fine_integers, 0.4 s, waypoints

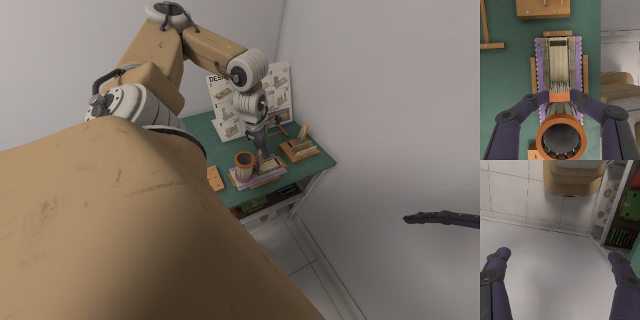R 399 -93 267, 0 0 -100, 0 100 0, 126, tips 0 -74 146, 0 74 147. L 328 363 128, 25 -3 -97, -13 -99 0, 21, tips 0 18 146, 0 -19 146. Base. Head 59 52. Camera 59 67 585, 31 53 -79, 86 -51 0
39878,-9330,26707,-3,-31391,44,12610,0,-7441,14611,0,7366,14673,32770,36275,12828,30930,-2061,3885,2055,0,1838,14566,0,-1877,14616,0,0,0,10303,9071

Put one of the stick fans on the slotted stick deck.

39866,-9358,26704,0,-31397,39,12610,0,-7436,14613,0,7361,14675,32685,36302,11625,30937,-2043,3931,616,0,833,14241,0,-312,14094,1,7,-12,10243,9070
